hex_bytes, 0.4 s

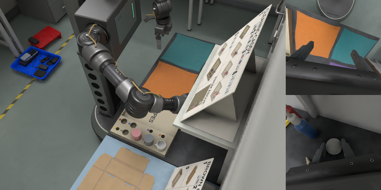R 314 1237 750, 70 71 9, 13 0 -99, 44. L 27 1039 1145, 0 100 0, 39 0 92, 110. Base. Camera 1253, -6 80 60, 100 8 0

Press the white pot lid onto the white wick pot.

82380C6D4800800800B0D800800800800800800000800800800
